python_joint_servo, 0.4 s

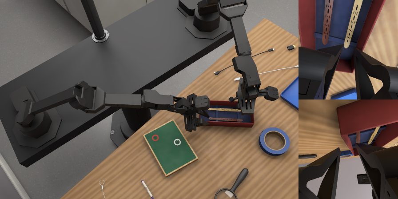R joints 56 61 39 -8 33 10, 483 133 60, 47 57 -68, -78 63 -1, 30. L joints 22 35 79 0 68 74, 511 286 48, -3 1 -100, -78 62 3, 20. Camera 807 -236 1147, -44 18 -88, 55 83 -10
right.servo_j([0.979, 1.068, 0.685, -0.135, 0.568, 0.169])
right.gripper.move(0.030)
left.servo_j([0.386, 0.605, 1.382, 0.003, 1.190, 1.284])
left.gripper.move(0.020)

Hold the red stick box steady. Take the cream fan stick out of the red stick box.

right.servo_j([0.982, 1.073, 0.715, -0.161, 0.510, 0.186])
right.gripper.move(0.000)
left.servo_j([0.395, 0.646, 1.399, 0.001, 1.122, 1.285])
